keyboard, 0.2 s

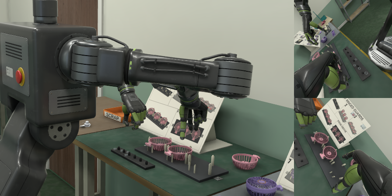R 150 404 1296, 1 100 0, 41 0 91, 96, tips 15 -12 123, 24 101 126, 6 106 126, -10 40 66, -21 39 59. L -48 464 1496, 0 100 0, -53 0 85, 19, tips 17 -24 106, 17 -71 108, 6 -44 75, -10 -41 66, -21 -39 59. Base. Camera 555, 1 22 98, 100 -3 0

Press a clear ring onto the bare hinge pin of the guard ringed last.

R> x1 L> a27 f5 s1 e14 x7 thumb 1 -5 0 index 1 1 0
